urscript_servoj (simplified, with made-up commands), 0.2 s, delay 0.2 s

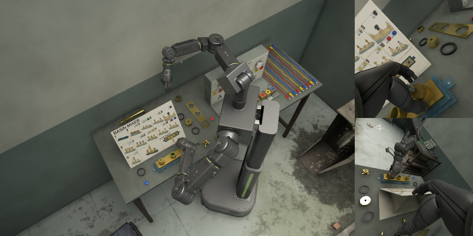R joints 91 59 -83 98 121 -75 -53, 483 -200 341, 0 0 -100, -2 100 0, 70, tips 12 -2 105, 20 80 105, 5 80 105, -8 34 56, -18 33 49. L joints 49 50 -95 130 16 -54 52, 340 68 77, 0 0 -100, -71 70 0, 51, tips 13 -8 104, 20 -71 105, 5 -71 105, -8 -34 55, -18 -33 50. Torso joints 860. Base. Camera 57 791 1692, 20 -49 -85, -96 -26 -8
right: servoj([1.5897, 1.0254, -1.4415, 1.7167, 2.1052, -1.3075, -0.9267])
right: rq_move(34)
right: set_thumb([0.012, -0.002, 0.105])
right: set_index([0.020, 0.080, 0.105])
right: set_middle([0.005, 0.080, 0.105])
right: set_ring([-0.008, 0.034, 0.056])
right: set_little([-0.018, 0.033, 0.049])
left: servoj([0.8503, 0.8697, -1.6641, 2.2661, 0.2829, -0.9482, 0.9121])
left: rq_move(94)
left: set_thumb([0.013, -0.008, 0.104])
left: set_index([0.020, -0.071, 0.105])
left: set_middle([0.005, -0.071, 0.105])
left: set_ring([-0.008, -0.034, 0.055])
left: set_little([-0.018, -0.033, 0.050])
set_torso([0.860])
set_base([0.000, 0.000, 0.0000])

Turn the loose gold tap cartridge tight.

right: servoj([1.5889, 1.0259, -1.4418, 1.7174, 2.1047, -1.3067, -0.9269])
right: rq_move(33)
right: set_thumb([0.012, -0.003, 0.104])
right: set_middle([0.005, 0.081, 0.105])
left: servoj([1.0605, 0.8790, -1.8298, 2.1961, 0.5660, -0.6886, 0.5396])
left: rq_move(137)
left: set_thumb([0.013, -0.014, 0.104])
left: set_index([0.020, -0.063, 0.105])
left: set_middle([0.005, -0.064, 0.105])
left: set_little([-0.017, -0.033, 0.049])
set_base([0.000, 0.000, 0.0002])
